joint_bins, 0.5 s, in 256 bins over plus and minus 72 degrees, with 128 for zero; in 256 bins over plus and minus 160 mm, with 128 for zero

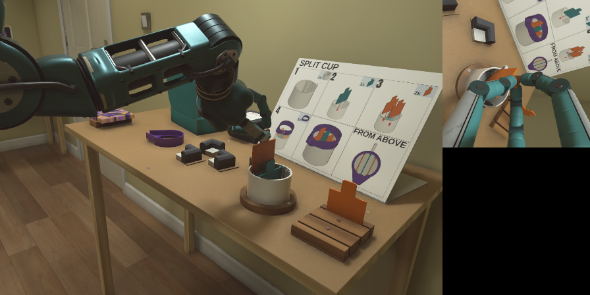R joints -9 1 105 35 -82 34, 521 143 153, 79 21 -58, 54 -70 48, 6, tips 0 -8 152, 14 8 152, -8 5 153. Torso joints 812. Base. Camera 210 -398 341, 36 87 -34, 93 -38 2

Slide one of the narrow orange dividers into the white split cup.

128 127 112 130 141 118 0 128 128 128 128 128 128 128 128 128 128 128 128 128
